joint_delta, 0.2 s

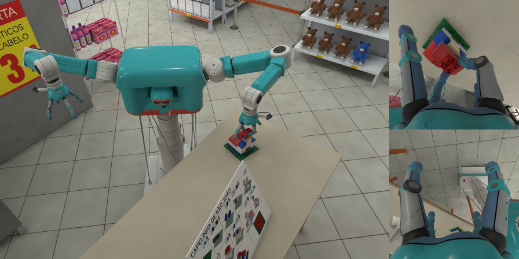R joints 127 102 -92 117 122 -105 -93, 327 -393 326, 0 0 -100, -70 71 0, 126, tips 0 -73 123, 72 0 123, 0 72 123, -72 0 123. L joints 71 104 -64 128 -75 82 76, 334 405 151, -2 -1 -100, 82 57 -2, 25, tips 0 18 122, 85 0 118, 0 -21 122, -75 0 122. Torso joints 345. Base. Camera 1314 167 1137, -71 -1 -70, 2 100 -3

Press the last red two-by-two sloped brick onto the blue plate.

Ri500500500m500500500r500500500 L498500499499498497498485t500476484i501500500m500535475r500500500 B500500500
